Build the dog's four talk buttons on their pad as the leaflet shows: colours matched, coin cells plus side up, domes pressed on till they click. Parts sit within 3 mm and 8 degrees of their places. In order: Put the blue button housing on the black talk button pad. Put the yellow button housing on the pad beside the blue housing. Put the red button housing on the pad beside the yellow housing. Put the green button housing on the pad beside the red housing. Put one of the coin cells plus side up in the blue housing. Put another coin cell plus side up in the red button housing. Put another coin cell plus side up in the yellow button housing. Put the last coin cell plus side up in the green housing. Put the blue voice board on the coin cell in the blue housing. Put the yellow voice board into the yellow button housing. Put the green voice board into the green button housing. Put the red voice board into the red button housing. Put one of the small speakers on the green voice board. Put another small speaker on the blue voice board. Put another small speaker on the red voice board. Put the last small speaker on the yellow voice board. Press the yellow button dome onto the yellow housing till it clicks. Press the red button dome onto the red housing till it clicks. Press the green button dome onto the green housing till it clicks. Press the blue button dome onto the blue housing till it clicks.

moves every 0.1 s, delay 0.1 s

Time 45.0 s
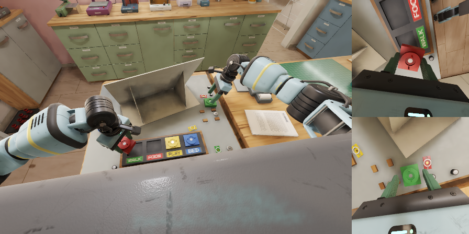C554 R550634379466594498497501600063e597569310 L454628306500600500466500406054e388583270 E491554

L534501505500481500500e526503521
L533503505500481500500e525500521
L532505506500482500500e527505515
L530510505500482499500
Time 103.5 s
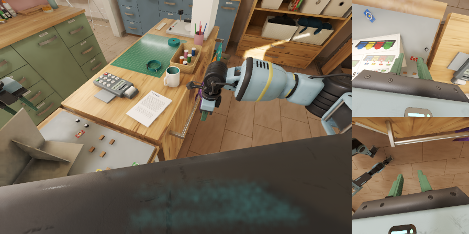C554 R534623340500600499527501596039e604561308 L359605327500600500545500589035e363550250 E491554

hold
hold
L499500498500500500500
hold
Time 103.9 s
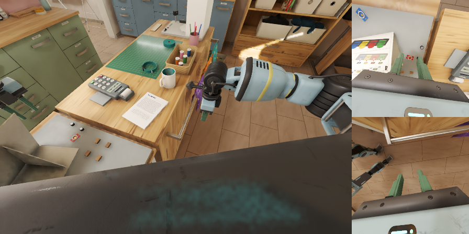C554 R534623341500600500527500596039e604561309 L359605328500600500545500589035e364550251 E491554

hold
hold
hold
hold
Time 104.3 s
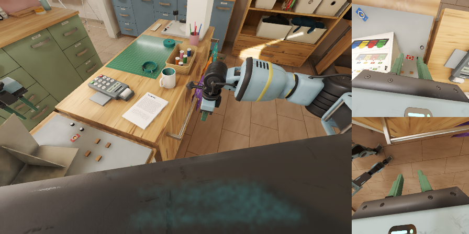C554 R534623341500600500527500596039e604561309 L359605328500600500545500589035e364550251 E491554

L496503496500498500500
L491506491500495500500
L484510484500490500500
L478514478500487500500
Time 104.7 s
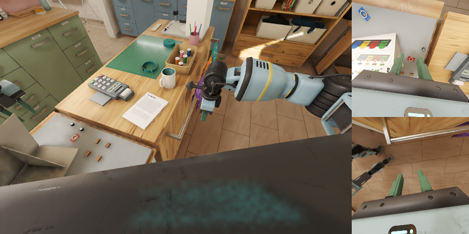C554 R534623341500600500527500596039e604561309 L355607324500600500538500593035e362551247 E491554

L474518474500485500500
L472519472500483500500
L471519471500482500500
L471519470500483500500
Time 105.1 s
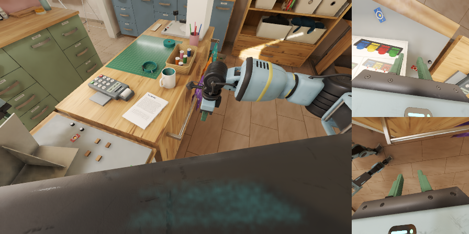C554 R534623341500600500527500596039e604561309 L343616311500600500513500599035e359552236 E491554

L471519470500483500500
L471518471500483500500
L471519471500483500500
L472520471500483500500
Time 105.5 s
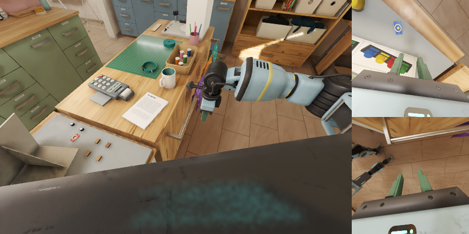C554 R534623341500600500527500596039e604561309 L330624298500600500487500599035e358552228 E491554

L474519473500483500500
L476519476500485500500
L482518483500489500500
L490515490500493500500
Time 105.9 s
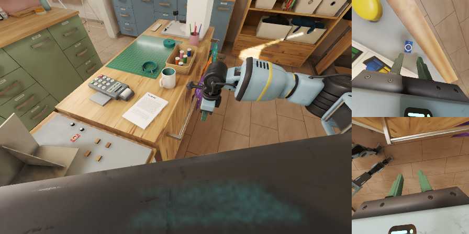C554 R534623341500600500527500596039e604561309 L320633288500600500465500594035e357553225 E491554

L496509496500496500500
L499504499
L500502500
hold
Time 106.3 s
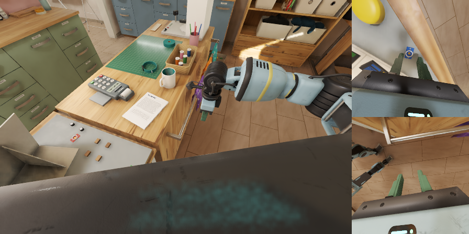C554 R534623341500600500527500596039e604561309 L319635287500600500462500593035e358554225 E491554

hold
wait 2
L502506500
L504512500
L504517500500501500500
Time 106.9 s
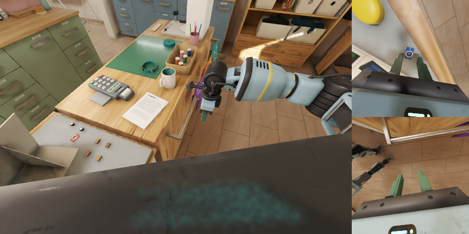C554 R534623341500600500527500596039e604561309 L320637287500600500462500593035e358555226 E491554

L502518500
L501516500
L500512500
L500508500
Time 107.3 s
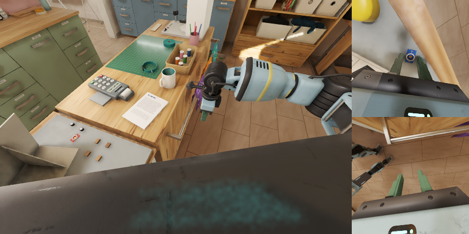C554 R534623341500600500527500596039e604561309 L321644287500600500463500593035e358557228 E491554

L500504500
hold
hold
L500500500500500500481
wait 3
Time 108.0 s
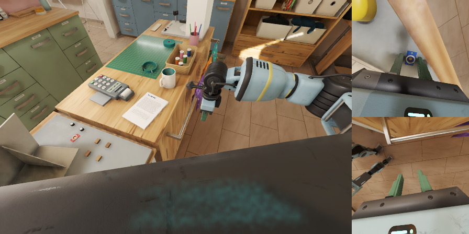C554 R534623341500600500527500596039e604561309 L320646287500600500463500593035e358558228 E491554

hold
hold
hold
hold
R501500495 L500493500
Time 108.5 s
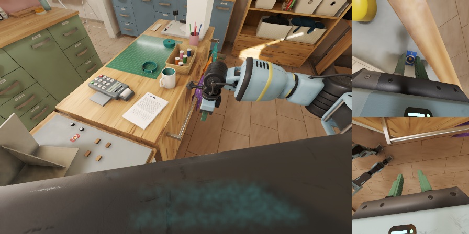C554 R534623341500600500527500596039e604561309 L320646287500600500463500593023e358558228 E491554

R502500489 L500484500500501500490
R503499481 L500472501500504500500
R504498474 L501463502500508500500
R504498473 L502457504500512500500
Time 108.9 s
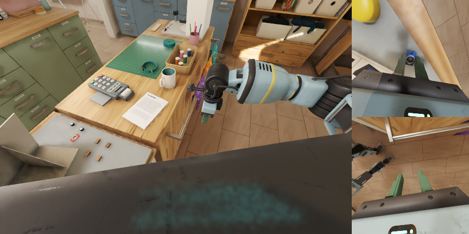C554 R535623334500600500527500596039e608562307 L321637287500600500467500594023e357553224 E491554

R504499476 L503454506500516500500
R503499482 L504454507500518500500
R502500489 L505454510500518500500
L509456514499518500500
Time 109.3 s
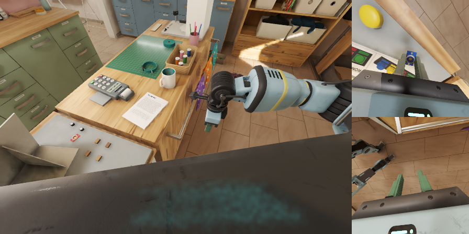C554 R537622325500600500527500596039e611562305 L322617290500600501491499600023e357549222 E491554

R500500499 L516460518499518500500
L524467521500518500500e500493511
L531473523500518500500
L535479524500518500500
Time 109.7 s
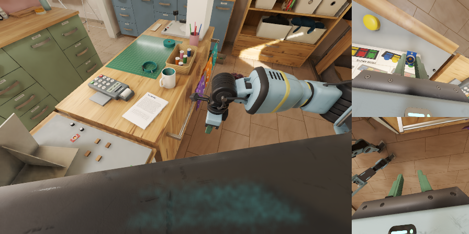C554 R537622324500600500527500596039e611562304 L330600298500600500519500598023e357546226 E491554

L537484524500518500500
L539488525500518500500
L540491525500517500500
L540492525500517500500
